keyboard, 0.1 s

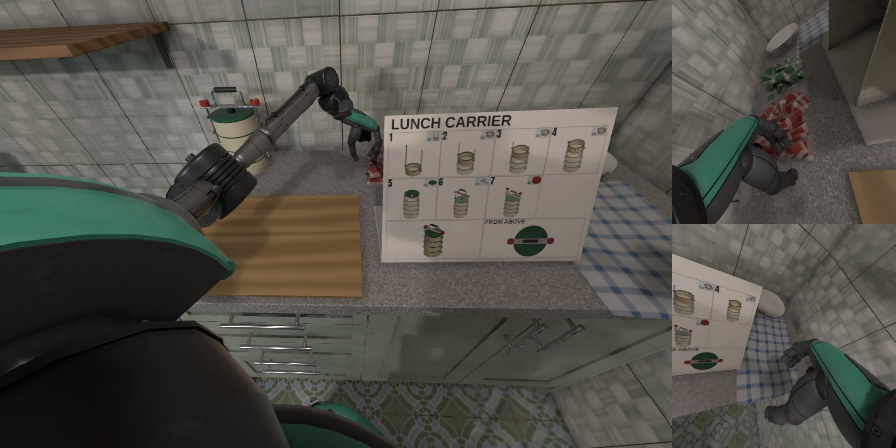R 480 168 214, 0 100 0, 63 0 78, 70, tips 15 4 124, 24 89 125, 6 89 125, -10 40 66, -21 39 59. L 65 357 630, 1 100 0, -94 0 -33, 33, tips 15 -23 124, 24 -72 125, 6 -70 125, -10 -40 66, -21 -39 60. Base. Head 38 42. Camera 1361, -3 71 71, 100 4 0

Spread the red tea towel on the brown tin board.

L> z17 thumb 0 10 -1 index -2 -10 -2 middle 0 8 -17
